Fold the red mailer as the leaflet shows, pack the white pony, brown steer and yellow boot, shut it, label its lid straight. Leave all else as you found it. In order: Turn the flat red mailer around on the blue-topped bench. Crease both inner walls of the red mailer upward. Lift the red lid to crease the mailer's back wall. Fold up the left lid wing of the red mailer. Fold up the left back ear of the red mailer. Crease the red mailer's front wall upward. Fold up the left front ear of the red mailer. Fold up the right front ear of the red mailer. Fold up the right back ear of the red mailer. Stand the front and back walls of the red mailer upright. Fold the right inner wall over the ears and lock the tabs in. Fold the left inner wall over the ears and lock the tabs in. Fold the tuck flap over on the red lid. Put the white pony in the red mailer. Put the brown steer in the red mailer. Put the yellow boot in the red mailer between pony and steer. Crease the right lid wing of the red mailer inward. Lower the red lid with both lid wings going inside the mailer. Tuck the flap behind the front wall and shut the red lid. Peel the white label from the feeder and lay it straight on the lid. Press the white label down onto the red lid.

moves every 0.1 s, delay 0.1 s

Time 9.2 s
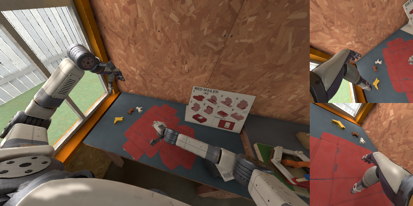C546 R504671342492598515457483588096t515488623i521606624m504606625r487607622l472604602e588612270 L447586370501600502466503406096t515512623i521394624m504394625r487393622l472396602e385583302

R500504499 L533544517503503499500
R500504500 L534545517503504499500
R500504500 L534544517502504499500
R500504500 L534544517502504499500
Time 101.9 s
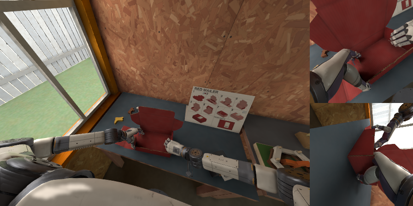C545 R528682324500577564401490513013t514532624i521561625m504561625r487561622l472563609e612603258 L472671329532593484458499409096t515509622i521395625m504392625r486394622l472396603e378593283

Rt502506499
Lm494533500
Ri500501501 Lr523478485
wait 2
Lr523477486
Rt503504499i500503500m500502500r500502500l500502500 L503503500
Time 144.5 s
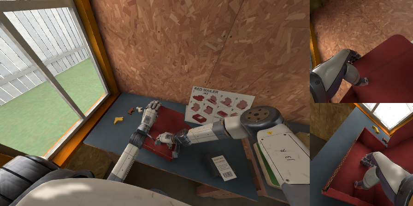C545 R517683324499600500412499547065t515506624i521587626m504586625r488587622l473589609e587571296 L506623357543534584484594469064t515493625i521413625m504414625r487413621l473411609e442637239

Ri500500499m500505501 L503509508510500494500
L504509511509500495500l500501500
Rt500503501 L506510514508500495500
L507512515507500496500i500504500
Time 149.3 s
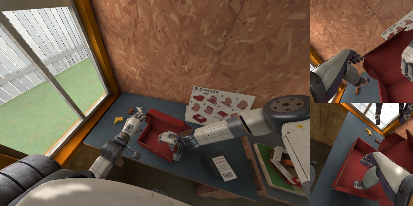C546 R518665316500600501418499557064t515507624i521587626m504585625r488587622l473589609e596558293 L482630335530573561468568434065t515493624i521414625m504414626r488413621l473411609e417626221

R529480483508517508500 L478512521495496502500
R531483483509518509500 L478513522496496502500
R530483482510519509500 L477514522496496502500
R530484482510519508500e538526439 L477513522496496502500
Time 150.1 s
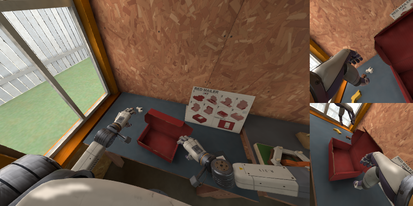C546 R541648303486594531461466585064t515507624i521586626m504586625r488587622l473589609e630575251 L461641352520582553472557423065t515493624i521414625m504414626r488413621l473411609e407626234

R536494493511519503500e509508461 L477513522496496502500
R536494493511520503500e506506467 L477513522496496502500
R535494493511519503500e504505471 L478513522496496502500
R525496496507514502500e502503482 L484509516497497501500
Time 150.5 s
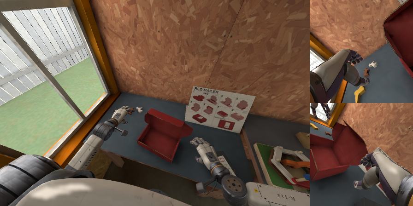C546 R556645301493588548486452586064t515507624i521586626m504586625r488587622l473589609e634578234 L452646361515586548475551418065t515493624i521414625m504414626r488413621l473411609e404625242

hold
hold
L500500500
hold
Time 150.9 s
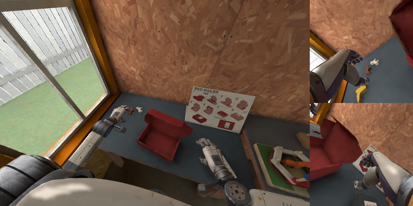C546 R560644300496585552494448585064t515507624i521586626m504586625r488587622l473589609e635579230 L449648363514587547476549416065t515493624i521414625m504414626r488413621l473411609e402625246

hold
hold
R501500499 L500499499
L500498498
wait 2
R500501500
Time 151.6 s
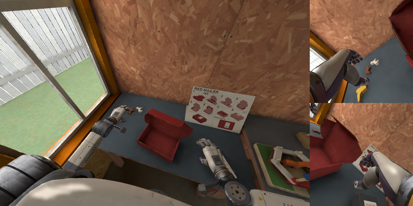C546 R561644300496585552494448585064t515507624i521586626m504586625r488587622l473589609e635579229 L449647363514587547476549416065t515493624i521414625m504414626r488413621l473411609e402625245

hold
L501501503t500504500i500495500m500495500r500495500l500496499
L509503519494503503500t500515500i500484501m500484500r500485500l500491496
L518506538488506505500r500486500
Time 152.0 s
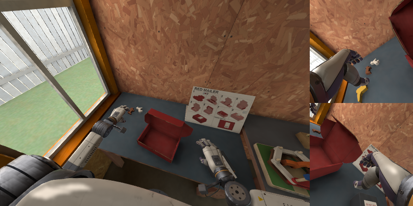C546 R561644300496585552494448585064t515507624i521586626m504586625r488587622l473589609e635579229 L449647363514587547476549416067t515494624i521412625m504413626r488412622l473410609e402625246

L523508553483508507500r500490500l500493497
L523510556482508507500r500497500l499493497
L522508555482508508500l499493497
L523507553483507507500l499496498
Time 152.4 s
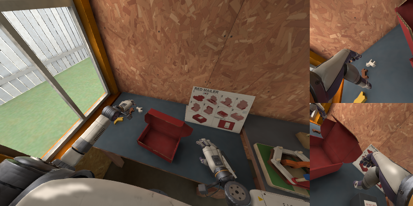C546 R561644300496585552494448585064t515507624i521586626m504586625r488587622l473589609e635579229 L457651380510596528465529411095t515508624i521399626m504398626r488397622l473402606e403622274

L524507553483507507500
L524507551484508507500
L517504536490506505500
hold
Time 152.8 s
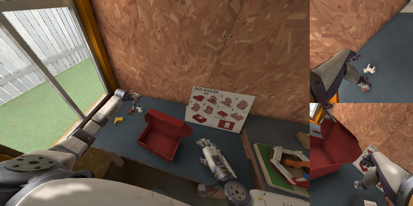C546 R561644300496585552494448585064t515507624i521586626m504586625r488587622l473589609e635579230 L465654398502600506455507411095t515508624i521399626m504398626r488397622l472399604e418613304

L500500501500500500500
hold
hold
L495518507500498500500t500489500i500507499m500510499r500510500l500509504
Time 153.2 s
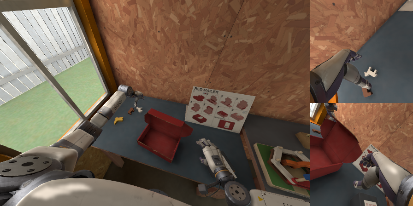C546 R561644300496585552494448585064t515507624i521586626m504586625r488587622l473589609e635579229 L468655404499600500451500413095t515508624i521399626m504398626r488397622l472399604e422610309

L489534513500496500500t500488500i500509499m500511499r500511500l500510504
L486544515500494500500t500489500i500509499m500512500r500511500l500511504
L486541515501494500500t500490500i500511500m500512501r500511500l500506501
L489538511500496500500t500499500i500502500m500501500r500507500l499501500
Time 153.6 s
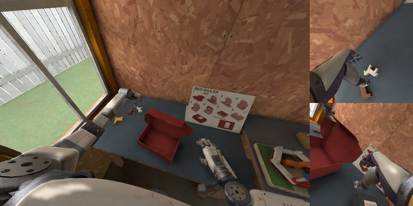C546 R561644300496585552494448585064t515507624i521586626m504586625r488587622l473589609e634579229 L464665407500600500455500411073t515497625i521408625m504409625r488408622l473412610e425611310

L493533508500498500500t501488499i500507500m500502499r500506500l499500499
L497528504t500497500m500505500r500504500l499497498
L499523502501499500500t500497500i500505500m500505500r500504500l499497498
L500514500t500499500i500504500m500505500l499496498
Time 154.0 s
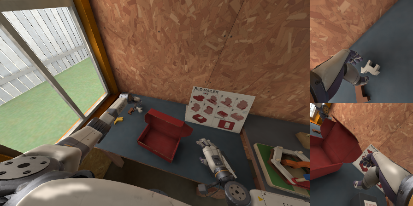C546 R561644300496585552494448585064t515507624i521586626m504586625r488587622l473589609e635579229 L461679411500600499459499409057t515487624i521417625m504415625r488417622l474418611e432609313

L500506500t500487499i500506500m500502500l499500498
L500500500t501473495i500513499m500506499
Lt500502500i500499500m500501500l500504499
Ll499499499
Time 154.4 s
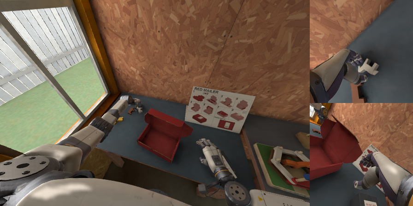C546 R561644300496585552494448585064t515507624i521586626m504586625r488587622l473589609e635579229 L461683411500600500459500409038t515475623i521425625m504421625r488419622l473418610e435609314

hold
Li500498500
Lt500495500i500505500m500505500r500505500l500505500
Li500505500l500506500
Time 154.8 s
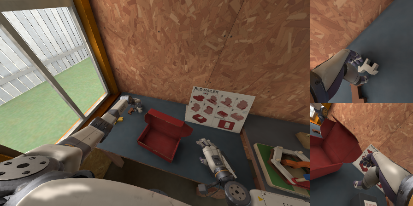C546 R561644300496585552494448585064t515507624i521586626m504586625r488587622l473589609e635579229 L461683411500600500459500409051t515486624i521420625m504420625r488419622l472418609e434609314

Li500505500m500505500r500505500l500506500
Lt500496500i500505500m500504500r500505500l500506500
Lt500496500i500505500m500504500r500505500l500506500
Li500505500m500504500r500505500l500505500
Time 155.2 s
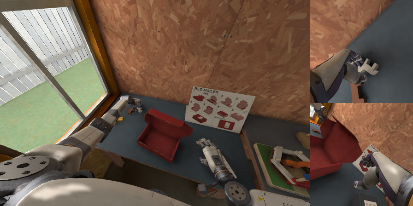C546 R561644300496585552494448585064t515507624i521586626m504586625r488587622l473589609e635579229 L461683411500600500459500409040t515480624i521426625m504426625r488425622l472424609e434609313

Lt500496500i500505500m500504500r500505500l500505500
Lt499496500i500505500m500504500r500506500l500505500
Lt499496500i500505500m500504500r500506500l500505500
Lt500495500i500505500m500504500r500506500l500505500
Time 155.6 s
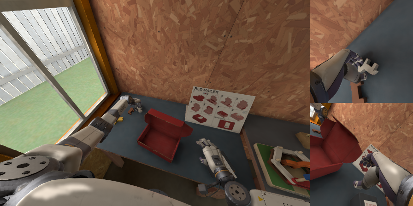C546 R561644300496585552494448585064t515507624i521586626m504586625r488587622l473589609e635579229 L461683411500600500459500409028t515475624i521433625m504432625r488432622l472432609e434609314

Lt500495500i500505500m500504500r500506500l500505500
Lt500495500i500505500m500504500r500506500l500505500
Lt500500499i500505500m499500500r500506500l500505500
Lt500501500i500505500r500506500l500505500
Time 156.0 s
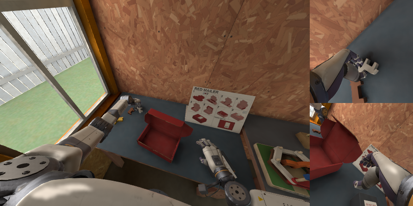C546 R561644300496585552494448585064t515507624i521586626m504586625r488587622l473589609e635579229 L461683411500600500459500409019t515471625i521439626m504435625r488440622l472438609e434609314

Lt500498500i500501500m500501500r500502500l500502500
Lt501490498i500502499m500503499
Lt501484496i500504498m500504499
Lt501486496i500505498
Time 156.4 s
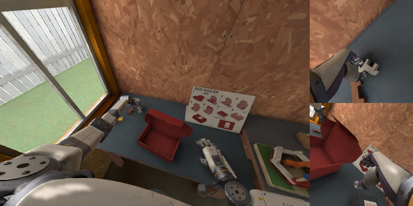C546 R561644300496585552494448585064t515507624i521586626m504586625r488587622l473589609e635579229 L461683411500600500459500409017t515471625i521441626m504435626r488444622l473442609e434609314

Li500507498m501506499
Lm501506498
hold
hold
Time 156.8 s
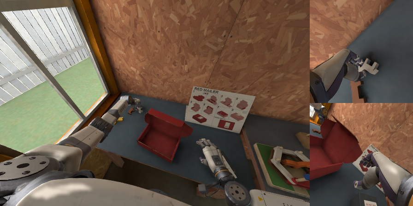C546 R561644300496585552494448585064t515507624i521586626m504586625r488587622l473589609e635579229 L461682411500600500459500409015t516468624i521441626m504435626r488444622l473442609e434609314

L500494500
L500479500
L499463499
L499451496
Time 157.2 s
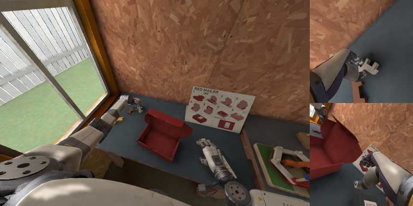C546 R561644300496585552494448585064t515507624i521586626m504586625r488587622l473589609e634579229 L461680411500600500459500409015t516469624i522442626m504435626r488444622l473442609e433610313

L499454486500501500500
L498467471500502500500t501486496i499508497m500507497
L496483455499503500500t501484495
L496493445499503500500t501483495i499509497
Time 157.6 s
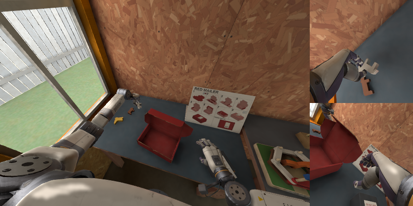C546 R561644300496585552494448585064t515507624i521586626m504586625r488587622l473589609e635579229 L461664408500600501459501409015t516469624i522442626m504435626r488444622l473442609e421612307

L496497440499504500500
L496500437499504500500
L495499437500504499500
L496500437500504499500
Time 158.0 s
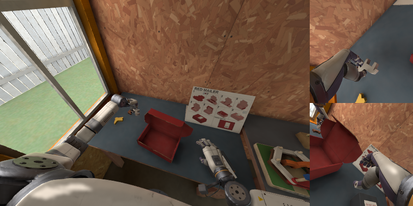C546 R561644300496585552494448585064t515507624i521586626m504586625r488587622l473589609e635579229 L459660383499600500454500411015t516468624i521442626m504435626r488444622l473442609e407616291

L496499439499504500500
L497500439499504500500
L502500442499504500500
L512500447499504500500e490501466
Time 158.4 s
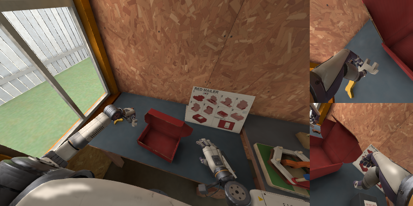C546 R561644300496585552494448585064t515507624i521586626m504586625r488587622l473589609e635579229 L457660359499600501450500414015t516468624i521442626m504435626r488444622l473442609e393615273

L526499455499504500500e503509475
L540500461499504500500
L549500466500504500500
L553501468500505500500
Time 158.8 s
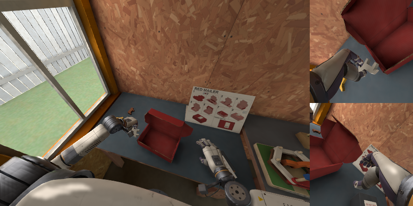C546 R561644300496585552494448585064t515507624i521586626m504586625r488587622l473589609e635579229 L466659340499600500445500416015t516468624i521442626m504435626r488444622l473442609e393618263

L554500470500505500500
L555500475499504500500
L557500480499503499500
L559500485499503499500
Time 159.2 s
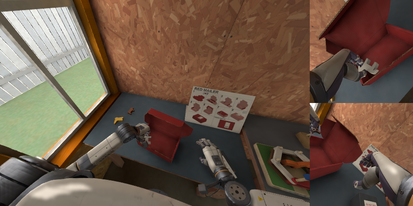C546 R561644300496585552494448585064t515507624i521586626m504586625r488587622l473589609e635579229 L487660328499600500440500420015t516468624i521442626m504435626r488444622l473442609e406627261

L559502488
L555505490500502500500
L547513493
L532524499
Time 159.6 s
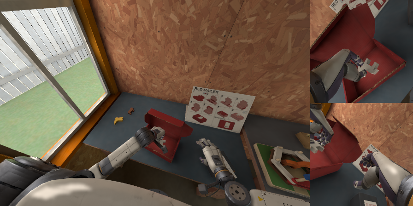C546 R561644300496585552494448585064t515507624i521586626m504586625r488587622l473589609e635579229 L507660323500600500438500422015t516468624i521442626m504435626r488444622l473442609e426634263

L520534504500501500500
L510539506
L504538505
L501532503
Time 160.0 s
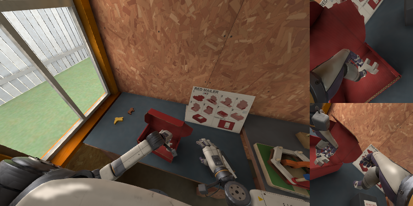C546 R561644300496585552494448585064t515507624i521586626m504586625r488587622l473589609e635579229 L520672323499600500436499423015t516468624i521442626m504435626r488444622l473442609e434636263

L500522501
hold
hold
hold
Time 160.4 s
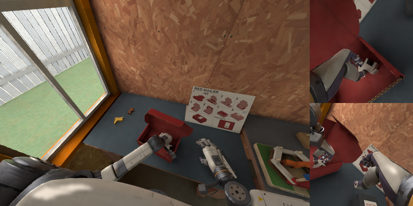C546 R561644300496585552494448585064t515507624i521586626m504586625r488587622l473589609e635579229 L520682324499600500437499423015t516468624i521442626m504435626r488444622l473442609e434636262

hold
Lt500491497i500505498m500505498
L500500500t500499500i500501500m500501500
Lt500502500i500498500m500498500r500498500l500498500
Lt500503500i500496500m500496500r500495500l500495500
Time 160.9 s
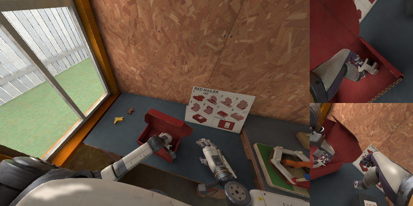C546 R561644300496585552494448585064t515507624i521586626m504586625r488587622l473589609e635579229 L520682324500600500437500423016t515469624i521442626m504435626r488444622l473442609e434636262

Lt500508500i500487500m500491500r500486500l499489500
Lt500509500i500487500m500491500r500489500l500490500
Lt500506500i500492500m500498500r500490500l500490500
Lt500502500l500494500
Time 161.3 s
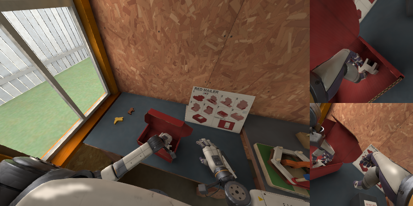C546 R561644300496585552494448585064t515507624i521586626m504586625r488587622l473589609e635579229 L520682324500600500437499423033t515477625i521430626m504427626r488433622l472432609e434636262

Ll500496500
hold
L500494500
L500480499
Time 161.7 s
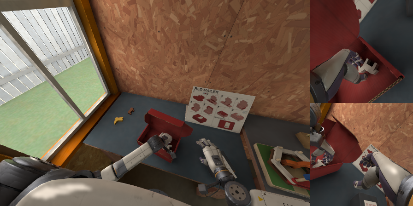C546 R561644300496585552494448585064t515507624i521586626m504586625r488587622l473589609e635579229 L520682324500600500437499423036t515479625i521428626m504428626r488428622l472426609e434636262

L498465498
L495455494
L488456493500498500500
L477465496500496500500
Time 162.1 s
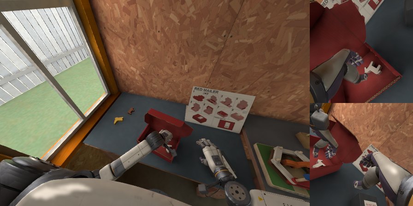C546 R561644300496585552494448585064t515507624i521586626m504586625r488587622l473589609e635579229 L519668322500600500437500423036t515479625i521428626m504428626r488428622l473426609e433636262

L464478502500494500500
L452490508500492500500
L447497511500490500500
L445500513500489500500e462489490
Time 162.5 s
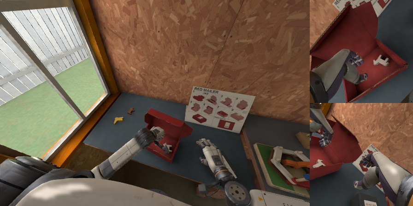C546 R561644300496585552494448585064t515507624i521586626m504586625r488587622l473589609e634579229 L506660323500600500443500418036t515479625i521428626m504428626r488428622l473426609e425634260

L447500514500488501500e466488491
L450500517500486501500
L454500521500484500500
L456501524500482500500
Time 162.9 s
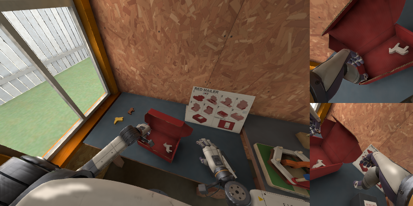C546 R561644300496585552494448585064t515507624i521586626m504586625r488587622l473589609e635579229 L483659330500600500460500408036t515479625i521428626m504428626r488428622l473426609e412630256

L457501526500481500500
L458500526500480501500
L461500528500480501500
L464499531500480501500
